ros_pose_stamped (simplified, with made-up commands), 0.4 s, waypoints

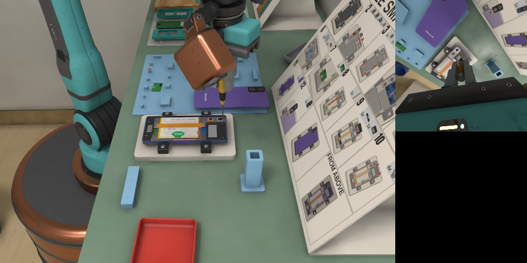R 501 -166 985, 1 0 -100, 98 -18 0, 15. Camera 679 -702 1364, -30 69 -66, 93 37 -3
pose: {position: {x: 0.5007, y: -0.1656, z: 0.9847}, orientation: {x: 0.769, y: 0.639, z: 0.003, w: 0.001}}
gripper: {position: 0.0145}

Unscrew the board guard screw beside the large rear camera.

pose: {position: {x: 0.5011, y: -0.1654, z: 0.9836}, orientation: {x: 0.987, y: 0.158, z: 0.001, w: -0.003}}
gripper: {position: 0.0000}
